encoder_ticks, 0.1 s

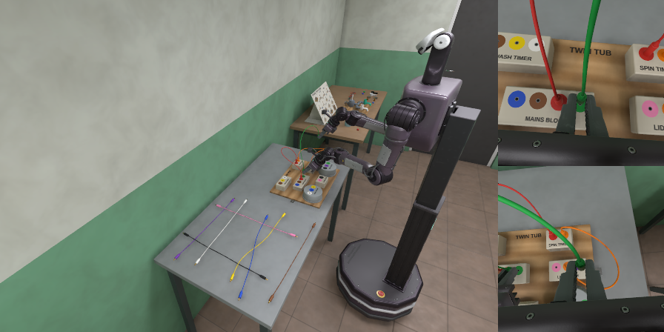R joints 13 4 -24 100 -6 -78 20, 578 -59 248, 53 11 -84, 20 -98 0, 11. L joints 2 1 -26 81 31 -47 7, 557 133 84, 60 13 -79, 20 -98 -1, 11. Torso joints 910. Base. Camera -174 1402 1095, 58 -60 -56, -74 -67 -4
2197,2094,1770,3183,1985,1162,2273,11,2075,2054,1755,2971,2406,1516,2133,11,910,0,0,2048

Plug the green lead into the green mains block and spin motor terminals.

2197,2094,1770,3183,1985,1162,2273,6,2074,2052,1757,2963,2401,1524,2137,6,910,0,0,2048
